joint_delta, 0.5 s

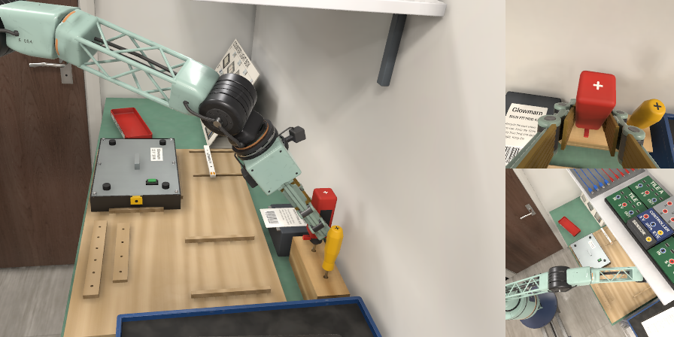R joints 24 57 47 21 41 -36, 1187 -432 153, 63 -2 -78, -1 -100 2, 41. Torso joints 31. Base. Camera 834 -1203 739, 22 84 -49, 98 -19 10

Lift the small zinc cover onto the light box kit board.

R500500500500501500516 B500500500
